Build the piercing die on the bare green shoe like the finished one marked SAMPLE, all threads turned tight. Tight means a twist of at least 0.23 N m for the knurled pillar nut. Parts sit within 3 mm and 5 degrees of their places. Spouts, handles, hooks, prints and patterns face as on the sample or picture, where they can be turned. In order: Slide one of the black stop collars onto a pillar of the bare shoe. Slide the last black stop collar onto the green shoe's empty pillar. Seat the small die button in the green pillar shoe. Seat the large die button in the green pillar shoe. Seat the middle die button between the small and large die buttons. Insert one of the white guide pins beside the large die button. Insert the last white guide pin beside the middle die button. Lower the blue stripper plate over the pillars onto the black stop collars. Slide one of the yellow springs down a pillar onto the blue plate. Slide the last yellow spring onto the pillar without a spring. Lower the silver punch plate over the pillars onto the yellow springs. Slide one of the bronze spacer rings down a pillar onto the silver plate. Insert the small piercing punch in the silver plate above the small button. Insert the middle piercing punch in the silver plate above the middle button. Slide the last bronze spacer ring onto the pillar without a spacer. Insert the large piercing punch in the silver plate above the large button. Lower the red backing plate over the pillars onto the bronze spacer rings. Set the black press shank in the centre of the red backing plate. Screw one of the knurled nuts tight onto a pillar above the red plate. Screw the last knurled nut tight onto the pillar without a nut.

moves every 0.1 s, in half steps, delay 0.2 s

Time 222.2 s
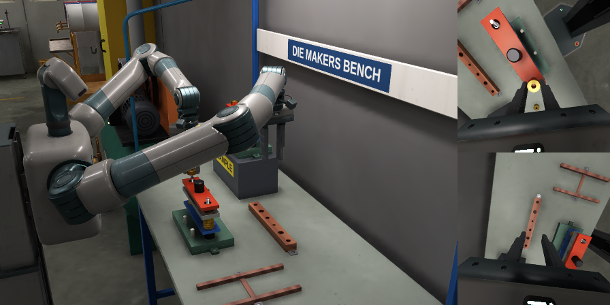C522 R535643592500600500411500455043e503590514 L467663616500600500400500507033e424576686

hold
hold
L499506499
L499512499
L497520500
L497522500
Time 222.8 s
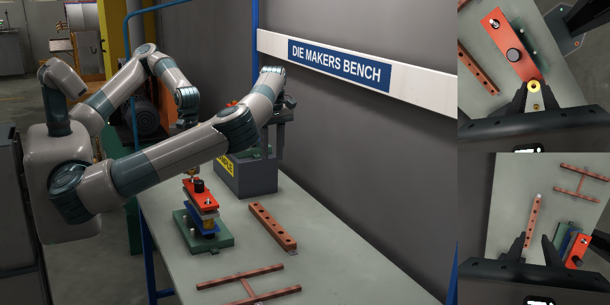C522 R535643592500600500411500455043e503590514 L467664616500600500400500507033e424576687

L497522500
L499520499
L499514499
hold
hold
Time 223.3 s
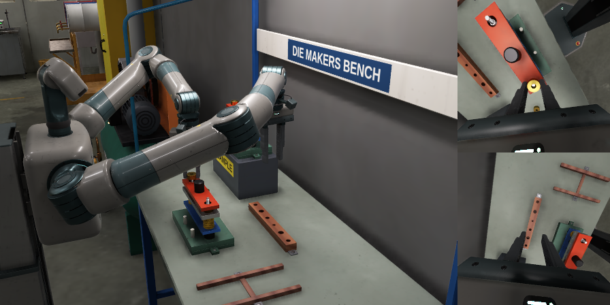C522 R535644592500600500411500455043e503590514 L467668616500600500400500507034e426578687

hold
hold
L497506500500544500500
L497506500500590500500
L497506500500626500500
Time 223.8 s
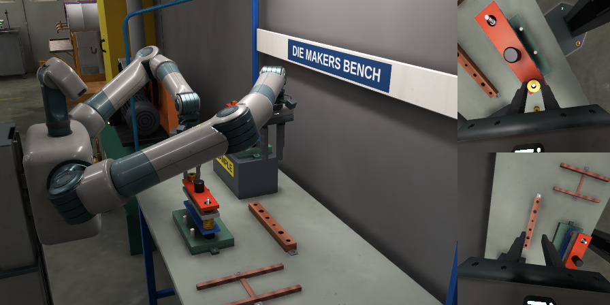C522 R535643592500600500411500455043e503590514 L467668616500600500401500511033e426579687

L496506498500640500500e513546518
L496506498500644500500
L496506498500646500500
L496506498500646500500
L496504498500648500500e513546512
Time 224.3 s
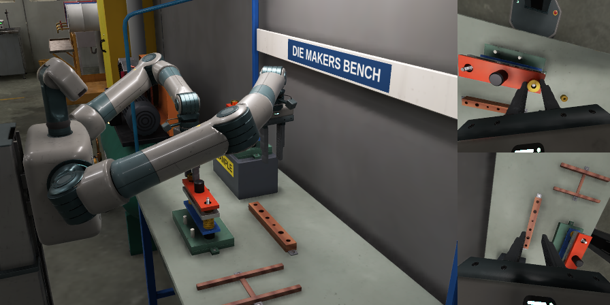C522 R535644592500600500411500455043e503590514 L467668616501600500449500586033e428587690

L496504498500648500500
L497504500500648500500
L497504500501646501500e512542511
L497504500501646501500
L497504500500646500500e511538506
